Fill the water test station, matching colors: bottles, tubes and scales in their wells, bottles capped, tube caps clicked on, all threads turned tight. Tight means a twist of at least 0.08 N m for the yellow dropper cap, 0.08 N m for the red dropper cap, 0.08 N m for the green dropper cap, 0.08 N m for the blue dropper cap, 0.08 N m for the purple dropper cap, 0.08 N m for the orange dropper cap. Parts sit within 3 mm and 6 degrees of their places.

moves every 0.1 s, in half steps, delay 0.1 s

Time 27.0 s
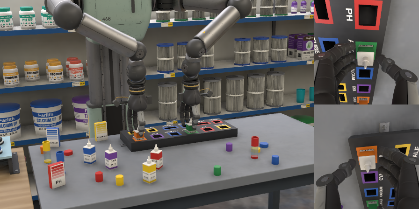C515 R476630671500600501469499595045t500470645i523532646m500532647r477531646e421519640 L530630689500600500530500405044t500531645i523470647m500469647r477471646e583518717

R457436479i500496500m500495499r500496500 L474434451500490500500t500501500
R422446467t500504499i500499500m500498499r500499500 L458446418502478501500e466464446
R399470455500500500500t500512497i500496499m500494499r500495499 L445470395502468501500e445476426
R387492448t500501500i500499500m500500501r500499500 L441490383502462501500e437494425
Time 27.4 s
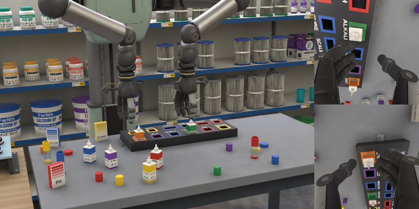C515 R464618666500600501470499595039t500472645i523529647m500528646r477529646e410511637 L524618677499600499541500409044t500531645i523470647m500470647r477470647e580513710

R388502451t500506499i500496500m500496500r500496500 L440502384502458501500
R387502453t500495501i500499500m500501500r500500501e379478514 L442502385500458500500
R387504455e373478524 L444502386498458499500
R389502454498500499500i500501500m500501500r500501500e364498538 L444504386498458499500
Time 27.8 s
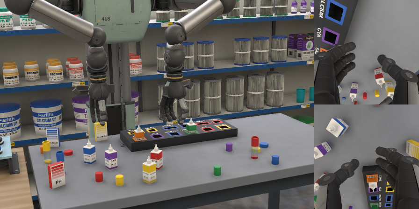C515 R438617656500600501470499595033t500475644i523526646m500526646r477526647e383506638 L510617651499600500567501426044t500531645i523470647m500470647r477470647e563514693

R389504454e367510549 L445506388500460500500
R385504452499500502500 L446504386500462500500
R388504451e379514569 L455508402500468500500
R395506454 L466512421498476499500
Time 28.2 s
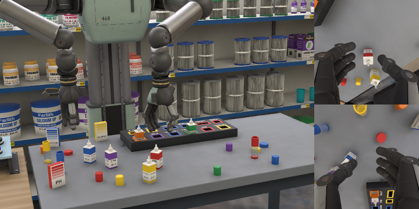C515 R413617646500600500469500595037t500472645i523527646m500527646r477527647e356507648 L498617628500600501586501449044t500531645i523470647m500470647r477470647e540517681

R409510463 L482514443498488499500
R434514471 L493518464498496499500
R460518480 L501514479
R480520489
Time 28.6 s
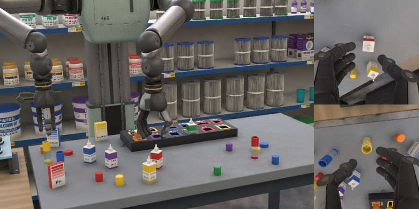C515 R394620639500600501469500595038t500472645i523527646m500527646r477527647e339510660 L493620618500600500590500456044t500531645i523470647m500470647r477470647e521521677

R494514494
hold
hold
hold
hold
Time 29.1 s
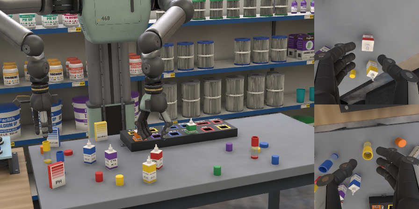C515 R393621638500600500469500595038t500472645i523527646m500527646r477527646e338510660 L493620617500600499590500456044t500531645i523470647m500470647r477470647e522521677

hold
R507502498
hold
hold
R503502499
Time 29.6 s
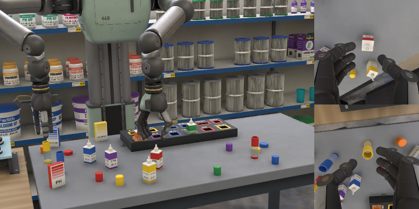C515 R393621638500600500469500595038t500472645i523527646m500527646r477527646e339510660 L493620617500600499590500456044t500531645i523470647m500470647r477470647e522521677

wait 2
R503508499 L504512495
R502518501 L506524494
R502532501e487516513 L507542492
R502544501e492526510 L506556489
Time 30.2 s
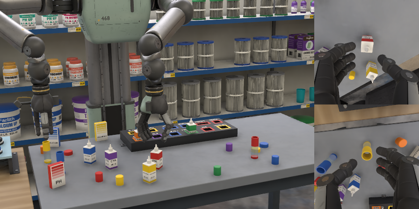C515 R393624639500600500469500595038t500472645i523527646m500527646r477527647e339511660 L494622617500600499590500456044t500531645i523470647m500470647r477470647e521522677

R502550501 L503564491
R503552499i500499500m500499500r500499500 L503566492t500499500i500501500m500501500r500502500
R503542499t500504500i500496500m500496500r500496500 L503556492t500496500i500505500m500504500r500505500
R503528499t500507500i500493500m500492500r500492500 L503538492500498500500t500492500i500508500m500508500r500509500
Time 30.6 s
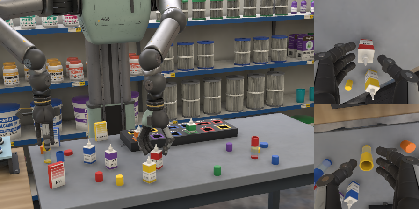C515 R393635639500600501469499595036t500472645i523526646m500526646r477526646e342517658 L494636617500600499590500456043t500531645i523471647m500471647r477471647e513532678

R503514499t500510500i500490500m500490500r500490500 L503522492t500490500i500505500m500510500r500506500
Rt500508498i500496499m500496499r500496499 Lt500495500i500505500m500505500r500506500
Rt500499500i500500501m500499500r500499500 L503508492t500495500i500505500m500505500r500504500
Rt500498500i500499500r500498500 Lt500490496i500506498m500506498r500506498
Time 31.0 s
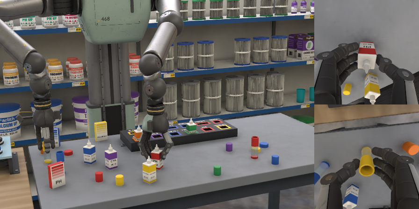C515 R393636639500600500469500595023t500479644i523519646m500520647r477519646e342518658 L494638617500600499590500457030t500524645i523477647m500477647r477478647e512534679

Rt500505499i500498500m500496499r500497500 Lt500476490i500512496m500513496r500512496
Rt500523491i500488496m500487496r500488496 Lt500469484i500516494m500518494r500516494
R503494499t500537479i500480492m500479492r500481492 Lt500475488i500513495m500516494r500510496
R503480499t500536477i500480491m500476490r500481491 Lt500482493i500513496m500517495r500504499
